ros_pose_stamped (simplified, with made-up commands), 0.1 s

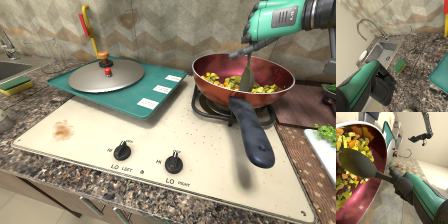R 654 -216 201, 89 3 -46, -3 100 0, 0, tips 62 98 78, 23 46 56, 5 44 53, -13 42 48, -29 41 49. L 617 517 196, -2 0 -100, -71 -70 2, 0, tips 21 -44 81, 18 -48 124, 6 -44 74, -10 -40 66, -22 -38 60. Base. Head 0 24. Camera 217 0 305, 76 0 -65, 0 -100 0
right_pose: {position: {x: 0.6543, y: -0.2159, z: 0.2008}, orientation: {x: -0.015, y: 0.853, z: 0.007, w: 0.521}}
right_gripper: {position: 0.0000}
right_thumb: {thumb_x: 0.0621, thumb_y: 0.0976, thumb_z: 0.0782}
right_index: {index_x: 0.0228, index_y: 0.0460, index_z: 0.0564}
right_middle: {middle_x: 0.0047, middle_y: 0.0443, middle_z: 0.0526}
right_ring: {ring_x: -0.0129, ring_y: 0.0423, ring_z: 0.0476}
right_little: {little_x: -0.0291, little_y: 0.0407, little_z: 0.0486}
left_pose: {position: {x: 0.6169, y: 0.5169, z: 0.1960}, orientation: {x: 0.923, y: -0.385, z: -0.010, w: 0.004}}
left_gripper: {position: 0.0000}
left_thumb: {thumb_x: 0.0214, thumb_y: -0.0440, thumb_z: 0.0806}
left_index: {index_x: 0.0177, index_y: -0.0476, index_z: 0.1245}
left_middle: {middle_x: 0.0061, middle_y: -0.0438, middle_z: 0.0744}
left_ring: {ring_x: -0.0098, ring_y: -0.0400, ring_z: 0.0661}
left_little: {little_x: -0.0218, little_y: -0.0385, little_z: 0.0598}
base: {forward: 0.0000, left: 0.0000, turn_left: 0.000}
head: {pan: 0.001, tilt: 0.420}

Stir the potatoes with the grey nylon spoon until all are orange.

right_pose: {position: {x: 0.6585, y: -0.1771, z: 0.2012}, orientation: {x: -0.016, y: 0.854, z: 0.008, w: 0.520}}
right_thumb: {thumb_x: 0.0641, thumb_y: 0.0954, thumb_z: 0.0799}
right_index: {index_x: 0.0231, index_y: 0.0476, index_z: 0.0556}
right_middle: {middle_x: 0.0047, middle_y: 0.0462, middle_z: 0.0529}
right_ring: {ring_x: -0.0126, ring_y: 0.0439, ring_z: 0.0464}
right_little: {little_x: -0.0293, little_y: 0.0415, little_z: 0.0481}
left_pose: {position: {x: 0.6169, y: 0.5171, z: 0.1961}, orientation: {x: 0.923, y: -0.385, z: -0.010, w: 0.004}}
left_thumb: {thumb_x: 0.0219, thumb_y: -0.0446, thumb_z: 0.0809}
left_index: {index_x: 0.0171, index_y: -0.0472, index_z: 0.1239}
left_middle: {middle_x: 0.0061, middle_y: -0.0438, middle_z: 0.0743}
left_ring: {ring_x: -0.0098, ring_y: -0.0400, ring_z: 0.0660}
left_little: {little_x: -0.0218, little_y: -0.0385, little_z: 0.0597}
base: {forward: 0.0001, left: 0.0001, turn_left: 0.000}
